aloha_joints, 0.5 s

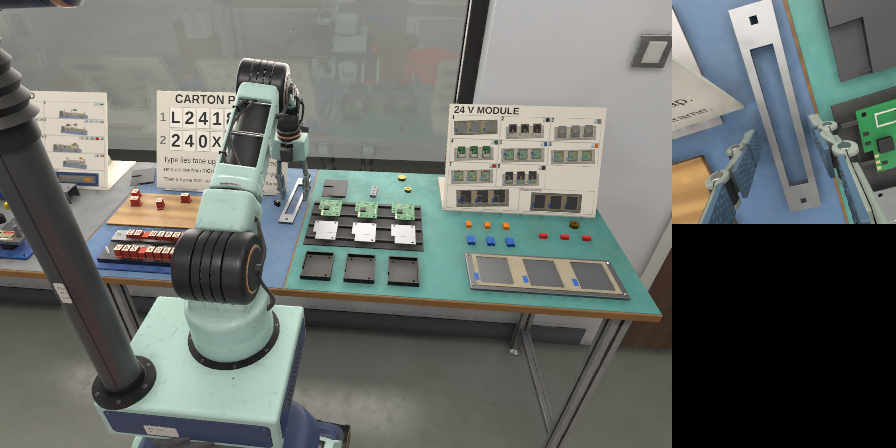R joints 1 60 9 62 -9 59 10, 674 31 27, 0 -1 -100, -5 -100 1, 55. Torso joints 337. Base. Camera -451 -235 746, 80 10 -59, 11 -99 -2
[0.025, 1.038, 0.151, 1.083, -0.160, 1.027, 0.180, 0.40, 0.337, 0.000, 0.000, 0.000]

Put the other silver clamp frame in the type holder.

[0.026, 1.051, 0.149, 1.096, -0.161, 0.993, 0.181, 0.23, 0.337, 0.000, 0.000, 0.000]
